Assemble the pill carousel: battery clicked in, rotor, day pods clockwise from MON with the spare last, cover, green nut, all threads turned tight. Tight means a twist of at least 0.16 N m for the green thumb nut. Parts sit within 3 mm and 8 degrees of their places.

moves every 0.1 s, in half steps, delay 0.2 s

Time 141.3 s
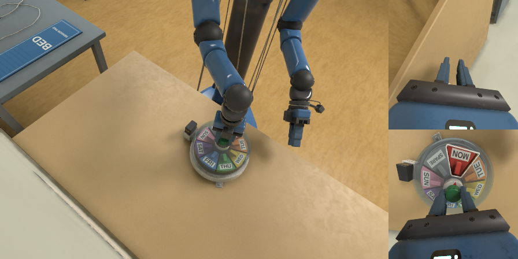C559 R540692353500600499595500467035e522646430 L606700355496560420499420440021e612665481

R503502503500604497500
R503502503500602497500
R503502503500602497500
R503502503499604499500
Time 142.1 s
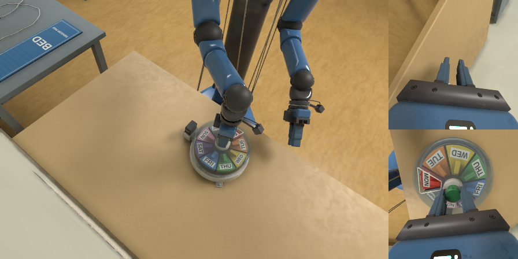C559 R540693353500600500465500406035e522646430 L606700355496560420499420440021e612665481

R503502500500596500500
R503502500500558500500
R503502500499520499500
hold
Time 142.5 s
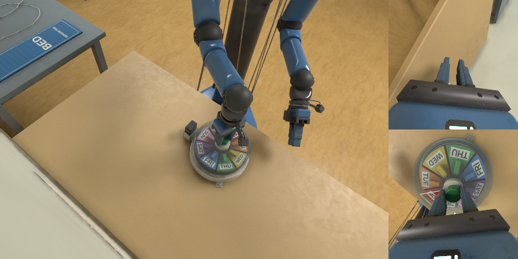C559 R540693353500600500411500454035e522646430 L606700355496560420499420440021e612665481

hold
R500500500500500500500
hold
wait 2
R500500500500500500510
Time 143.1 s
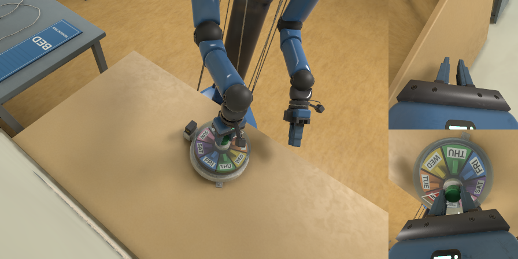C559 R540693353500600500409500458035e522646430 L606700355496560420499420440021e612665481

hold
hold
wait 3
R500500500500496500500
R501500501500462500500
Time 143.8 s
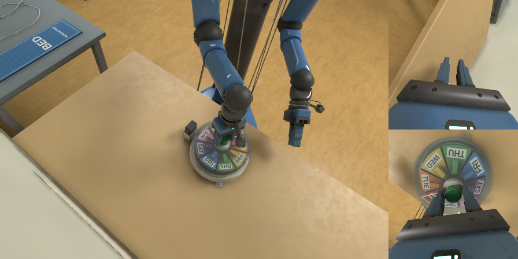C559 R540693353500600500409500458045e522646430 L606700355496560420499420440021e612665481

R503500500500422500500
R503502500500404500500
R500500500500400500500
R500500500500400500500
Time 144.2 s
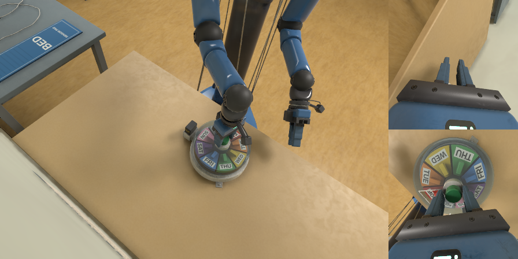C559 R540693353500600500426500432045e522646430 L606700355496560420499420440021e612665481

R500500500500398500500
R500500500500398500500
R500498500500400500500
R499498501500400500500
